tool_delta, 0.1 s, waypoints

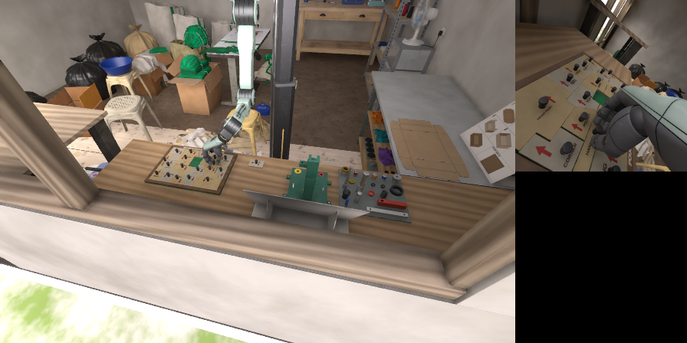R -256 848 947, -1 100 -1, -97 0 26, 17, tips 20 37 149, 31 76 150, 8 71 149, -14 51 70. Base. Camera 886, -2 70 71, 100 2 0

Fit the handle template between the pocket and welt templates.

R499496478500500500509t500495500i500503499m500506500r500499507 B500500499
